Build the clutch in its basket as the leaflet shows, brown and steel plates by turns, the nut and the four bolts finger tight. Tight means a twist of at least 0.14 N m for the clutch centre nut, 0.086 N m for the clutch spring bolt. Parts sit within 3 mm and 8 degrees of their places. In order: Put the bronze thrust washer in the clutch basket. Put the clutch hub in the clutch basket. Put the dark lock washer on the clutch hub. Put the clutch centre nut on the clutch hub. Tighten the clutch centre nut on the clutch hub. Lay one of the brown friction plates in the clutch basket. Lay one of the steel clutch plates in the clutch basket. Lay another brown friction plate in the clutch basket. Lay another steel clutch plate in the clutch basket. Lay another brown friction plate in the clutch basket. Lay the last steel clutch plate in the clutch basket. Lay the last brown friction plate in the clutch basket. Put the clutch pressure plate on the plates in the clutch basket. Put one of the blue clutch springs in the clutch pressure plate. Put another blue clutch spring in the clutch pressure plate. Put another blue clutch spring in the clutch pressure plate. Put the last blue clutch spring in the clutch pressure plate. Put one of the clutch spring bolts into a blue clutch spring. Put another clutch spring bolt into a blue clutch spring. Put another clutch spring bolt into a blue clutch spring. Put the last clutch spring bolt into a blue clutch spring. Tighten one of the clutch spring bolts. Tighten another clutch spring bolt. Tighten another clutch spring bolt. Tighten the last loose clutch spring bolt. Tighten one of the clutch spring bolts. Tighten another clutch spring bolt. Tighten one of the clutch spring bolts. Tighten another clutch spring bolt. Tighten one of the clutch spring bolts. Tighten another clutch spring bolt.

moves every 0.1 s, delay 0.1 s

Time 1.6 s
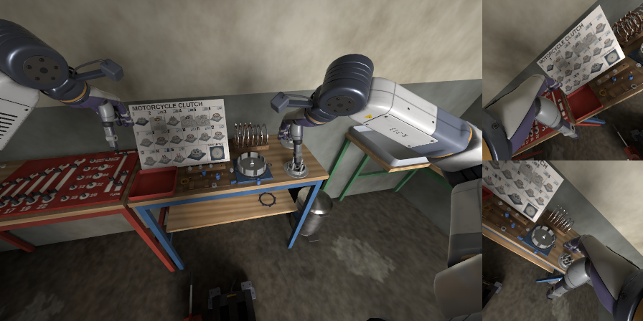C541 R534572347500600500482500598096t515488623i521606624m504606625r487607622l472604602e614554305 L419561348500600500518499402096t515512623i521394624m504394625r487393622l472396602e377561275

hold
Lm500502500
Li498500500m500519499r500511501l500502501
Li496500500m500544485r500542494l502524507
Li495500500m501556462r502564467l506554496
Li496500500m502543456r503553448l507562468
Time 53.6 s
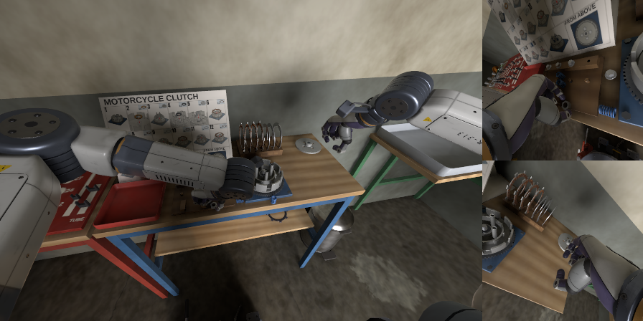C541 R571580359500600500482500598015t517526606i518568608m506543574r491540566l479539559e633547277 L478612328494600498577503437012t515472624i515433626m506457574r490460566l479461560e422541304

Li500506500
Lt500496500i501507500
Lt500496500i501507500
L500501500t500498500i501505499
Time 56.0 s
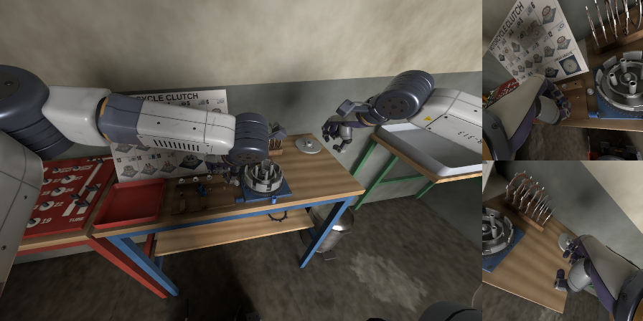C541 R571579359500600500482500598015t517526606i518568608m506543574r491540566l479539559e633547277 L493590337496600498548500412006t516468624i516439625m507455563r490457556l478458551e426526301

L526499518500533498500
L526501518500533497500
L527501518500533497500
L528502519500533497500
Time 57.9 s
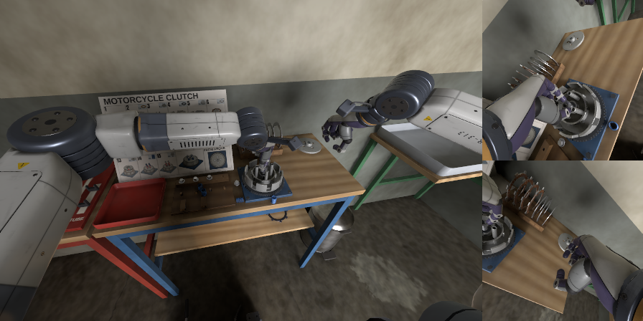C541 R571579359500600500482500598015t517526606i518568608m506543574r491540566l479539559e633547277 L519597355500600500459500409006t516468624i516439625m507455563r490457556l478458551e430541306

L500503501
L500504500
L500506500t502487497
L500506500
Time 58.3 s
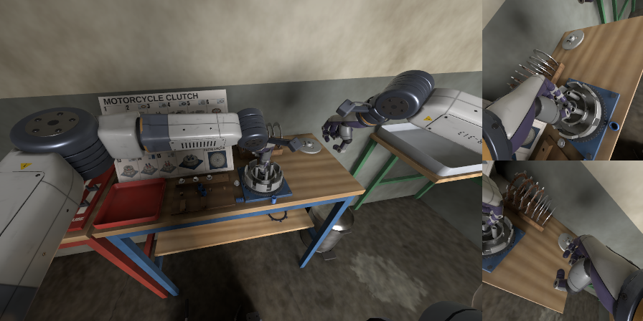C541 R571579359500600500482500598015t517526606i518568608m506543574r491540566l479539559e633547277 L519598356500600500459500409006t516468624i516439625m507455563r490457556l478458551e430542306

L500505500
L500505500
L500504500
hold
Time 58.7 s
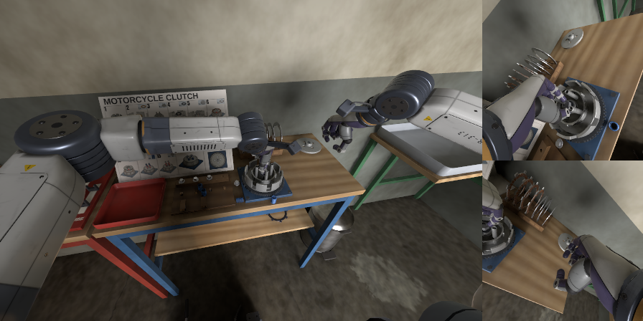C541 R571579359500600500482500598015t517526606i518568608m506543574r491540566l479539559e633547277 L519600356500600500459500409006t516468625i515439626m507455563r490457556l478458551e430543307

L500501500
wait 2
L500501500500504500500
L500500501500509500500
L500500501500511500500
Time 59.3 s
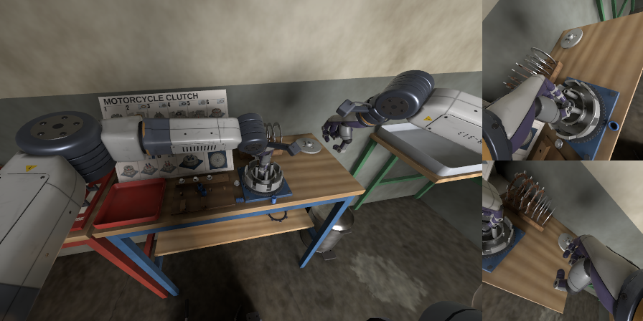C541 R571579359500600500482500598015t517526606i518568608m506543574r491540566l479539559e633547277 L519601356500600500456500410006t517468625i515439626m507455563r490457556l478458551e429544307

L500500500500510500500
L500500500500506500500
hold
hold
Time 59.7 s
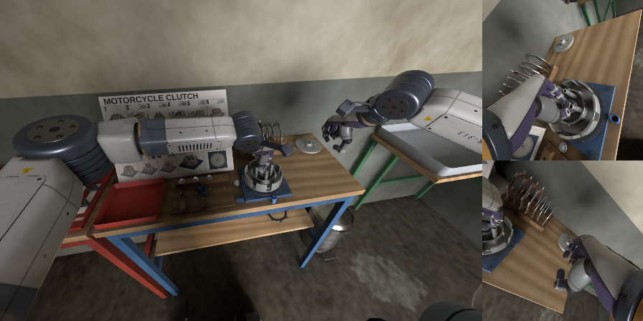C541 R571579359500600500482500598015t517526606i518568608m506543574r491540566l479539559e633547277 L519601356499600500446500416006t517468625i515439626m507455563r490457556l478458551e428545306

Lt499491497i501509498
Lt500497499i501503499
Lt500501500i500499500
Lt500503500i500497500
Lt500505500i499495500
Lt499505500i500495500m500501505r500502503l501502503
Lt499503500i500497500m500501504r500501503l500501503
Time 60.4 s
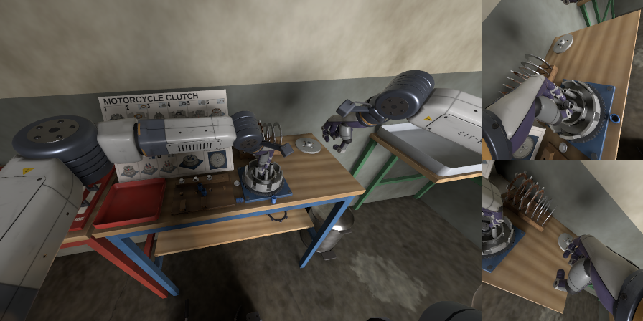C541 R571579359500600500482500598015t517526606i518568608m506543574r491540566l479539559e633547277 L519601356499600500446500416012t517472625i515435626m507455563r490457556l478458551e428545306

Lt498501500m500501508r500502507l500501504
Lr500501503l500501502
Lt499499500r500500502l501502504
Lm499500502r500500502
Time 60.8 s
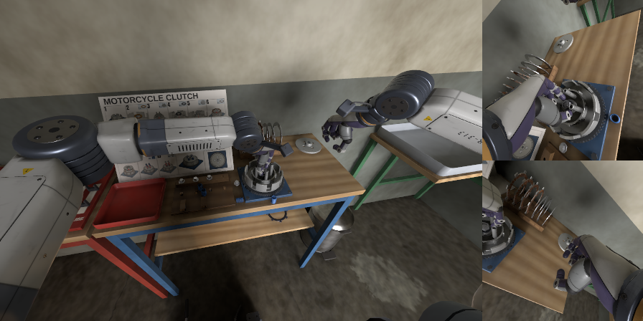C541 R571579359500600500482500598015t517526606i518568608m506543574r491540566l479539559e633547277 L519601356499600500446500416014t515474625i515433626m507457571r490459562l478460555e428545306

L501501500m499500502l501501504
L500503500l500500502
L500503500m500500502r500500502
L500503500
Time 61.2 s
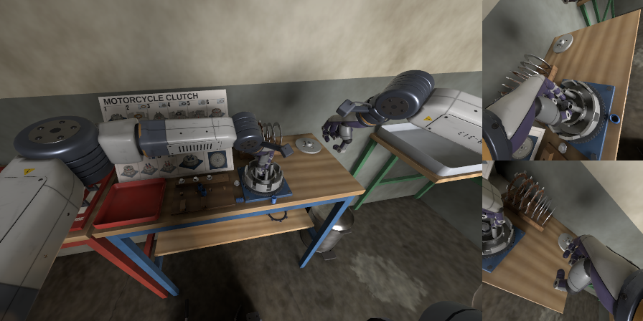C541 R571579359500600500482500598015t517526606i518568608m506543574r491540566l479539559e633547277 L519601356499600500446500416013t515473625i515433626m506457573r490459564l479461559e428545307

hold
Lr500501501
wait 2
Lt500494500i500507500
hold
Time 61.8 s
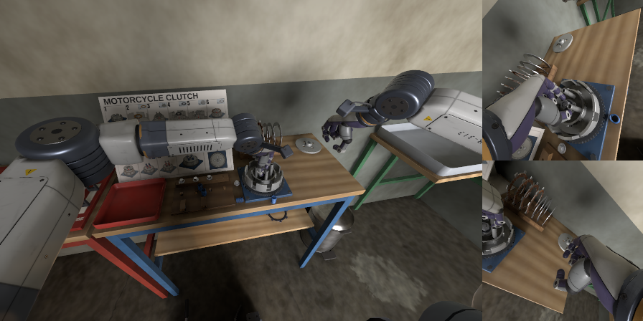C541 R571579359500600500482500598015t517526606i518568608m506543574r491540566l479539559e633547277 L519602356499600500446500416013t515473625i515433626m506457574r490460566l478461559e428546307

Li500507500
Lt500500499i501507499
Lt500495498i501506498
Lt500491497i501509497m500500498r500500498l501499498
Lt501487497i502511496m500500497r500500497
Ll501499497
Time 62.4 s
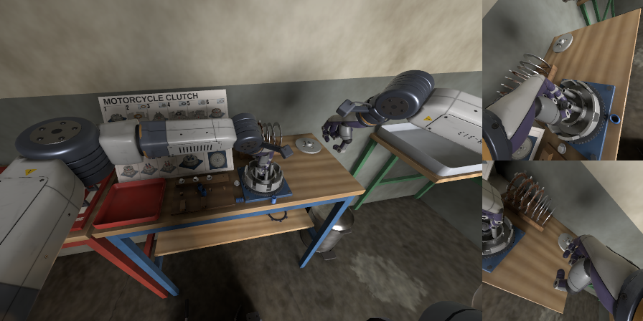C541 R571579359500600500482500598015t517526606i518568608m506543574r491540566l479539559e633547277 L519602356499600500446500416006t515469624i515440626m506457573r490460565l479461558e428546306

Lm500500497r500500497
Lt500489497m500500497r500500497l500500498
Lm500500497l500500498
Lt501489497m500500497r500500497l500500498
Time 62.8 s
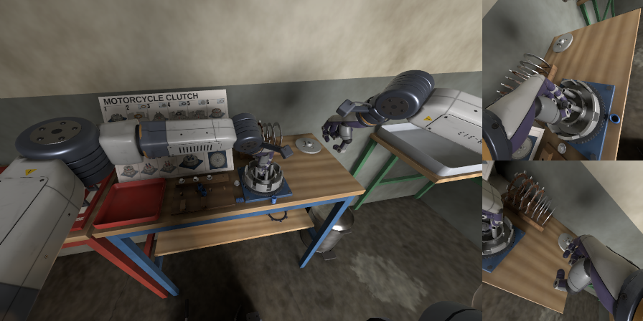C541 R571579359500600500482500598015t517526606i518568608m506543574r491540566l479539559e633547277 L519602356499600500446500416006t515469624i516439626m506456569r490460561l479460555e428546307

hold
Lm500500497r500499497l500499498
hold
Lm500500497l500499498
Lm500499498r500499498l500499498
hold
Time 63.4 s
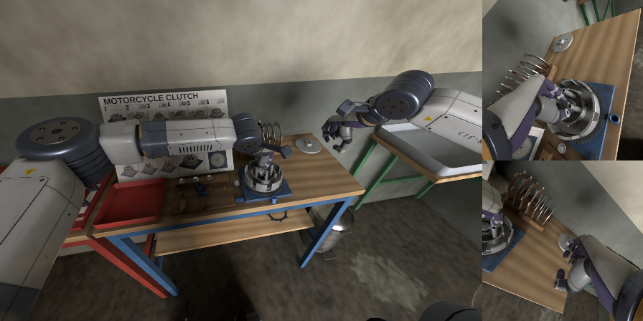C541 R571579359500600500482500598015t517526606i518568608m506543574r491540566l479539559e633547277 L519602356499600500446500416006t515469624i516439626m506456564r490459557l478459552e428546307

hold
Lm500499499r499498499
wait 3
Lt501495498i501505498m500500501r500501501l500500501
Lt500504500i500496500m500500502r500501502l500501502
Lt500505500i500495500m500501503
Lm500501503r500500502l501501502
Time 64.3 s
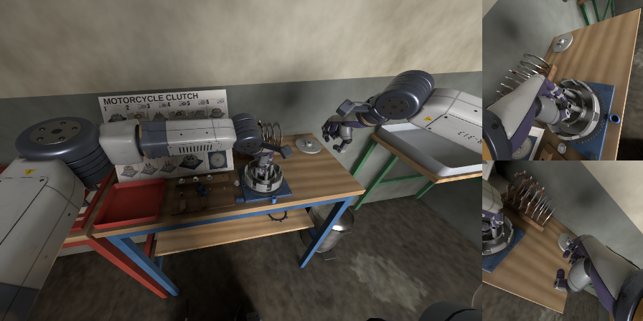C541 R571579359500600500482500598015t517526606i518568608m506543574r491540566l479539559e633547277 L519602356499600500446500416009t515470624i516438626m506455564r490458557l478459552e428546307

Lt501502500i499498500m500500503r500500502
Ll501500502
Lt501499500i499502500m500500502r500500502
Lt501495499i500506499
Lt501489498i501512498
Lt501485497i502514497m500500501l500500501
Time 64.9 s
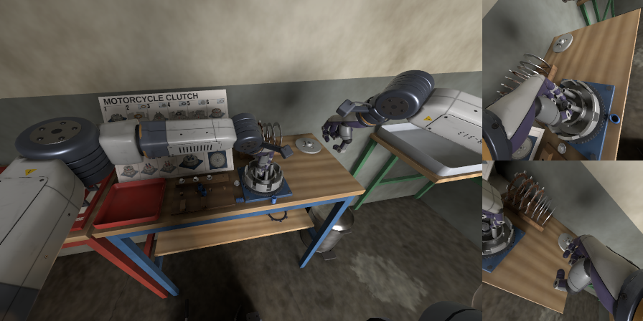C541 R571579359500600500482500598015t517526606i518568608m506543574r491540566l479539559e633547277 L519602356499600500446500416011t516472624i515436626m507455568r490458560l478459555e428546307

Lt498488498i502513497
Lt497488498r500501501
Lt497488497i503512496
Lt497487497i504513496
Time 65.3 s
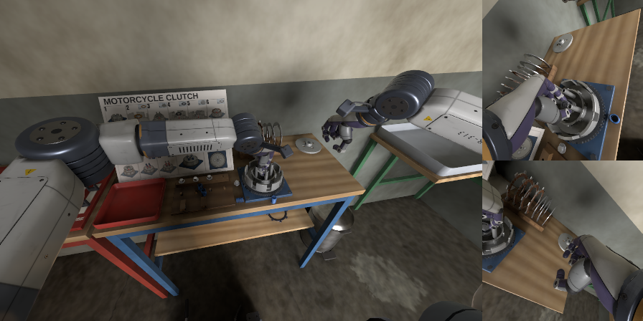C541 R571579359500600500482500598015t517526606i518568608m506543574r491540566l479539559e633547277 L520602356500600500446500416006t516469625i516439626m507456569r490458561l478459555e428545307

Lt497486497i504513496m500500501
Lt498485497i504514496
Lt499485497
Lt500485497i502514496
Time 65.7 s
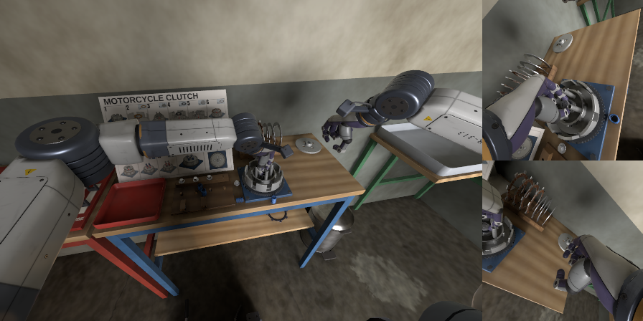C541 R571579359500600500482500598015t517526606i518568608m506543574r491540566l479539559e633547277 L520602356500600500446500416004t510467625i521440626m507456570r490459561l478459556e428545307

Lt501485497i499514496
Lt495497500i503502500
Lt493500499i504500499
Li504499499
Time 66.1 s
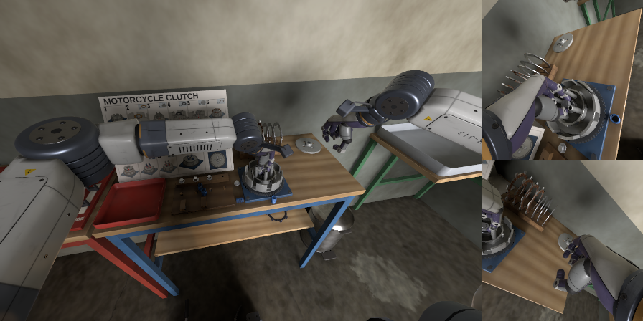C541 R571579359500600500482500598015t517526606i518568608m506543574r491540566l479539559e633547277 L519602356500600500446500416002t508466626i526442627m507456570r490459561l478459556e428545307

Lt495503498i501497499
Lt499506499i495494500
Lt505507499i490492500
Lt508507500i488494501
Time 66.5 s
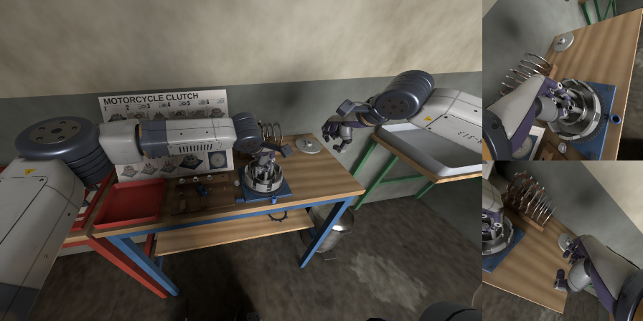C541 R571579359500600500482500598015t517526606i518568608m506543574r491540566l479539559e633547277 L519602356499600500446499416003t508467625i526441625m507456570r490459561l478459556e428545307

Lt508500500i492501500
Lt504492498i497509498
Lt502486497i502514497
Lt498487497i502514497
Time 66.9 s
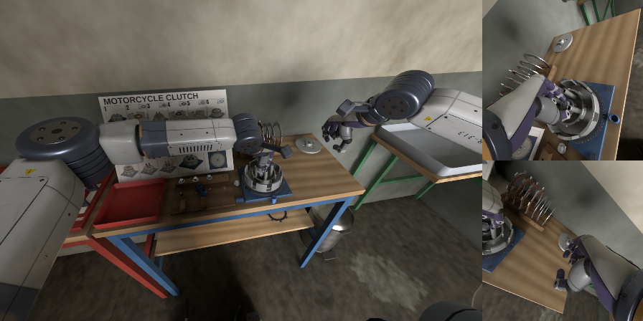C541 R571579359500600500482500598015t517526606i518568608m506543574r491540566l479539559e633547277 L520602356499600500446500416009t516471625i515437626m507456570r490459561l478459556e428546307

hold
Lt497488497i502513496
Lt498487497i504513496
Lt498486497
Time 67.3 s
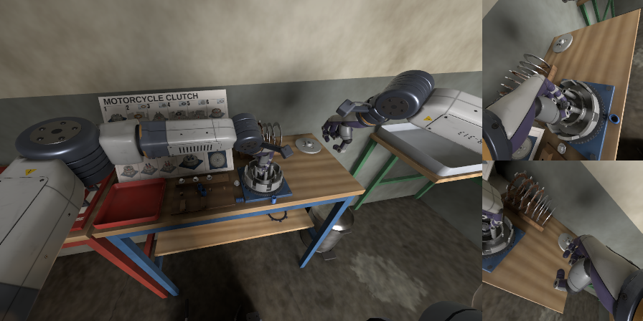C541 R571579359500600500482500598015t517526606i518568608m506543574r491540566l479539559e633547277 L520602356500600500446500416007t514469625i516439626m507456570r490459561l478459556e428546307

R500500500 Lt498485497i504513496
Lt499485497i503514496
Lt500485497
Lt501485498i500514496
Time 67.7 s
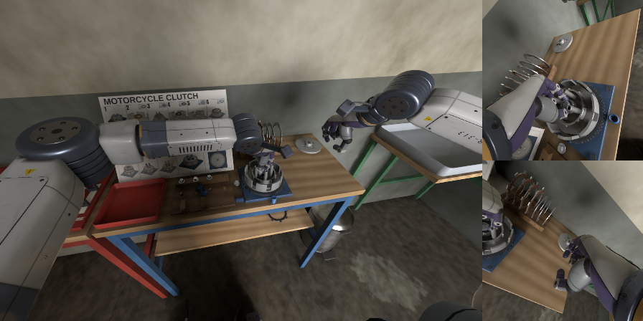C541 R571579359500600500482500598015t517526606i518568608m506543574r491540566l479539559e633547277 L520602356500600500446500416004t509467625i522441626m507456570r490459561l478459556e428546307

Lt497497500i503503500
Lt494499499i504501499
Lt492500499i505500499
Lt493502499i502498499
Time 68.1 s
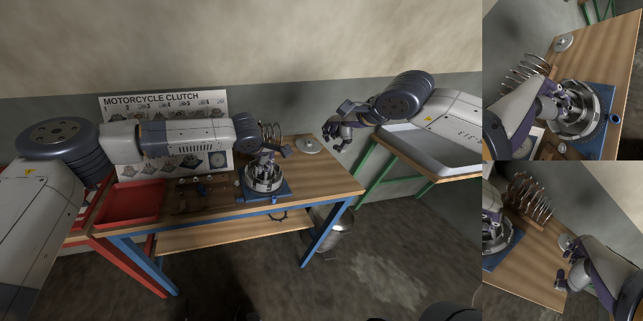C541 R571579359500600500482500598015t517526606i518568608m506543574r491540566l479539559e633547277 L519602356500600500446500416002t508466626i527442627m507456570r490459561l478459556e428545307

Lt497505499i497495500
Lt503507498i492493500
Lt507507499i488493500
Lt509504499i491498499
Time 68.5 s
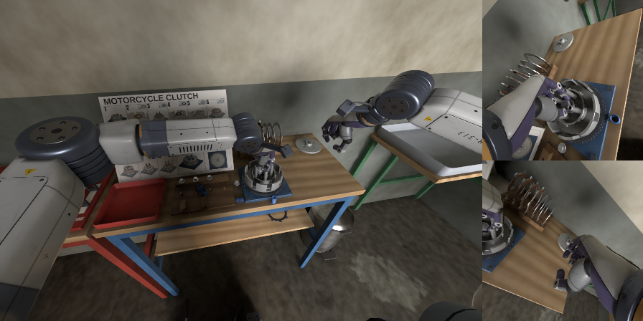C541 R571579359500600500482500598015t517526606i518568608m506543574r491540566l479539559e633547277 L519602356499600500446499416006t508468625i524439626m507456570r490459561l478459556e428545307

Lt506495499i496505499
Lt502488498i500512498
Lt501485497i502514497
Lt498487497i502514497
